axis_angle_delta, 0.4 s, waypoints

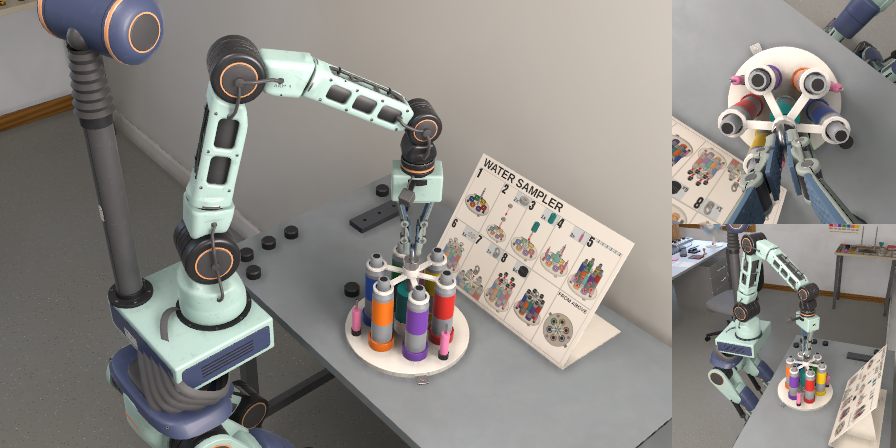R 394 -182 243, 0 0 -100, -74 67 0, 8. Base. Camera -561 -1100 1264, 51 62 -59, 77 -64 0

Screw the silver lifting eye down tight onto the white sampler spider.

position: 0.2 0.1 0.0; rotation: 0.01 0.00 -1.00 47.0; gripper: 0.0
base: 0.0 0.0 0.0
